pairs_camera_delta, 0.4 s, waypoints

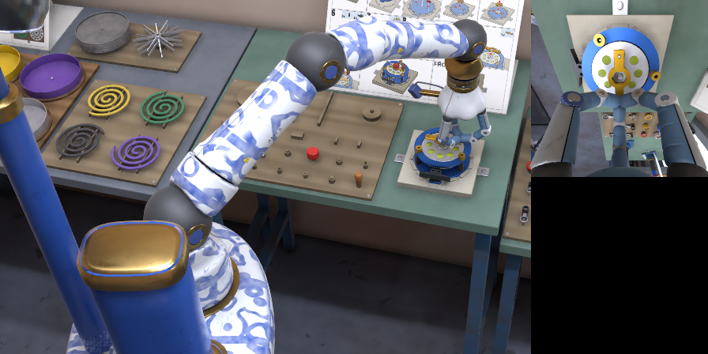R 386 -72 1765, 10 69 71, 75 -53 40, 0, tips 0 -7 132, 7 4 132, -8 4 131. Base. Camera 1317, -10 -69 -71

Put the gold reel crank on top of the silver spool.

position x=+2 y=+3 z=+4 rotation rx=+0.1 ry=+0.2 rz=-0.5 grip=+1 thumb thumb_x=+0 thumb_y=+9 thumb_z=-7 index index_x=-12 index_y=-8 index_z=-11 middle middle_x=+12 middle_y=-7 middle_z=-10 | base forward=+0 left=+0 turn_left=+0.0
